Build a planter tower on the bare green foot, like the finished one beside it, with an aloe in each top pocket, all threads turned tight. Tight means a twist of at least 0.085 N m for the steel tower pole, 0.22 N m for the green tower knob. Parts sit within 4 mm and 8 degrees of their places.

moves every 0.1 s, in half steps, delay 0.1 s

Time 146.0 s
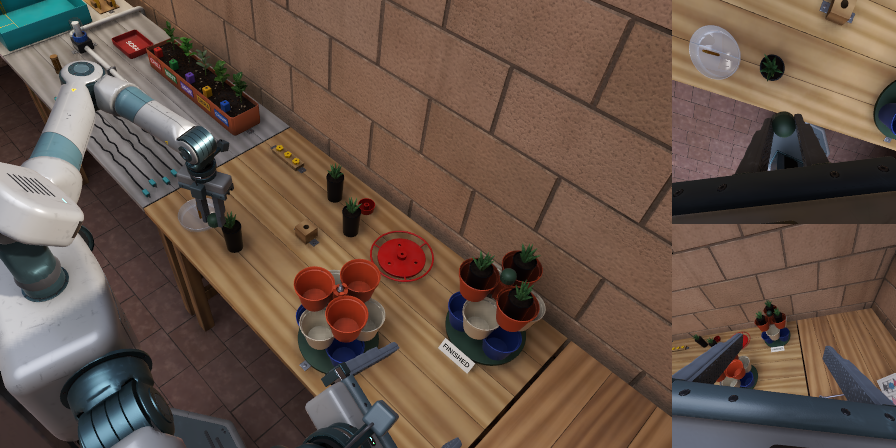C549 R530669322557557559554529421128e489701235 L426776486500600500595500468034e350701529

L601442431500468500500
L606456429500468500500
L609466427500470500500e651472472
L609476427499470498500e643476463
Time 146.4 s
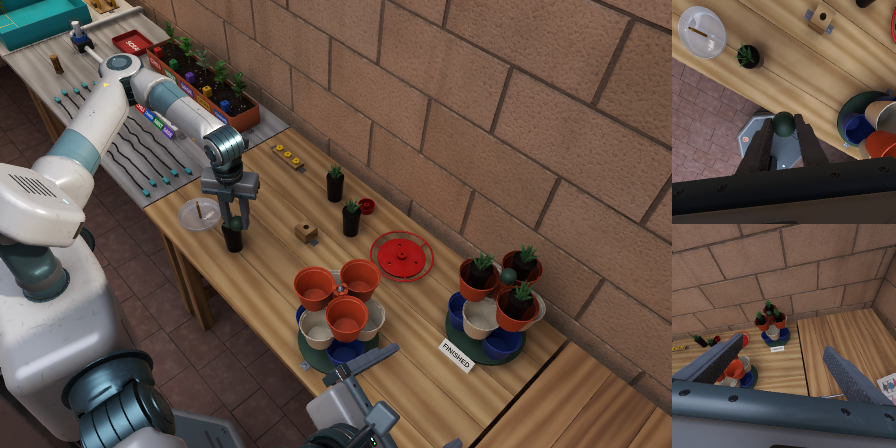C549 R531669322557557559554529421128e489701235 L444766474499600501599501488034e376695528

L611480427500470497500e635478457
L613484429500470497500
L613486429500472497500
L611488427499472498500
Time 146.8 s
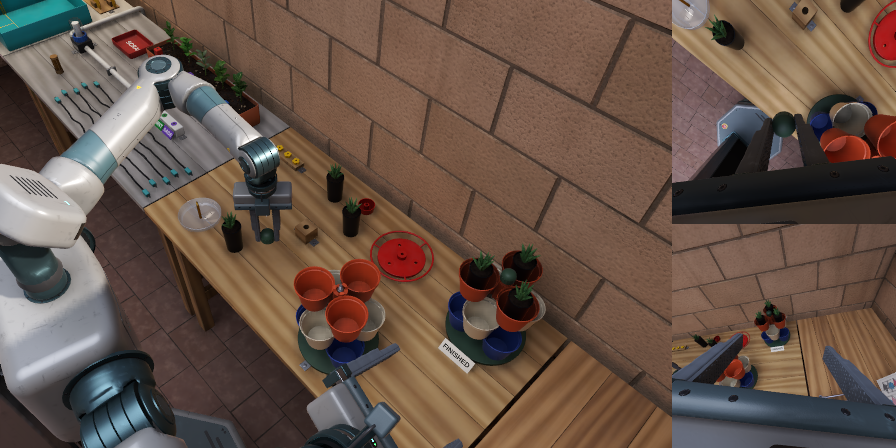C549 R531669321557557559554529421128e489701235 L467762459499600501600501508034e407690518

L610490426499472498500
L610494426500472497500
L609498424500472497500
L608502423500472497500
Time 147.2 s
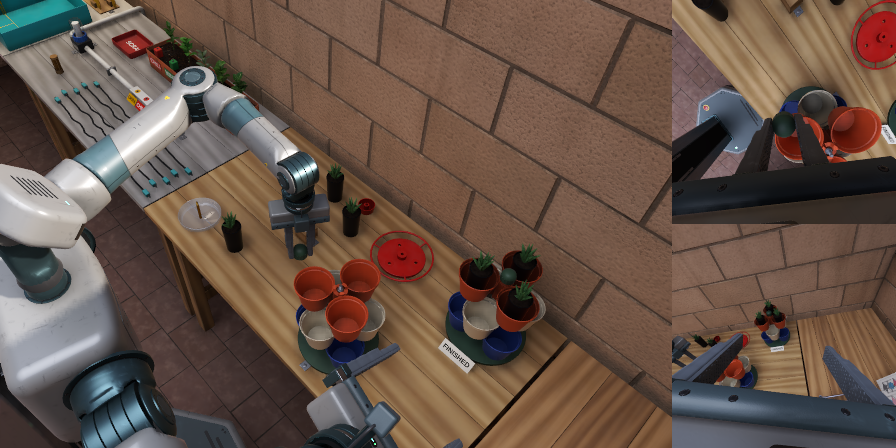C549 R531669322557557559554529421128e489701235 L488761446499600500597501526034e427690505

L603506424500472497500
L590510433500474497500
L571514444500480497500
L541510467500488497500
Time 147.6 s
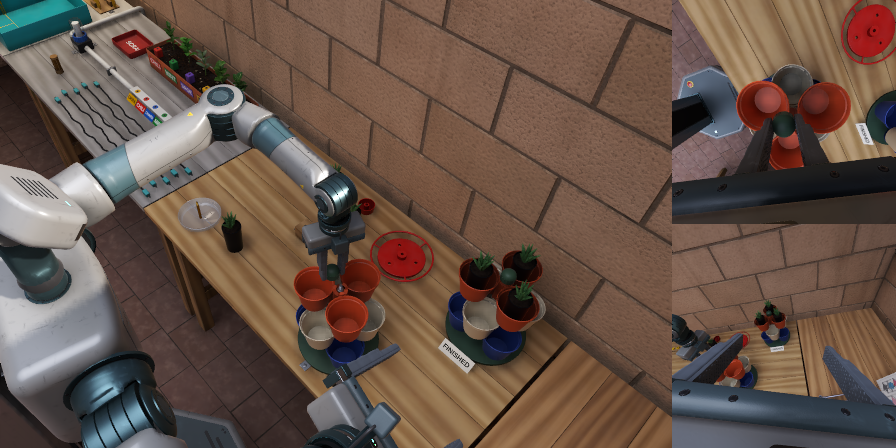C549 R531669321557557559554529421128e489701235 L505763433499600500591501541034e443691490

hold
hold
L497498503
hold
